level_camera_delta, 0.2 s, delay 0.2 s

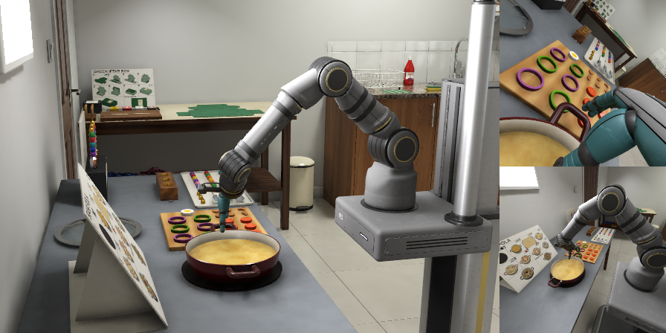R -68 527 1510, -7 100 6, -7 -7 100, 81, tips 18 -12 103, 18 87 105, 4 88 105. Base. Camera 1424, 0 24 97, 100 0 0

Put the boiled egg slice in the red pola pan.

R489486525500491499483t495514501i500487500m500489500
